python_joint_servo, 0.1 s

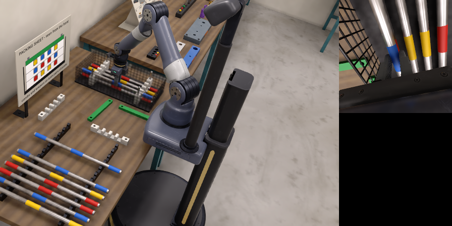R joints 24 51 92 0 36 -24, 464 -182 867, 0 0 -100, 0 -100 0, 19. Torso joints 573. Base. Camera -166 1386 2137, 14 -76 -64, -91 -35 21
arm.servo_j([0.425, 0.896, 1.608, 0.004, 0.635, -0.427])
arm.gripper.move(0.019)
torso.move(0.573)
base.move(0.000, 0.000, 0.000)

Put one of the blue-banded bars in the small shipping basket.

arm.servo_j([0.425, 0.896, 1.614, 0.001, 0.623, -0.426])
arm.gripper.move(0.034)
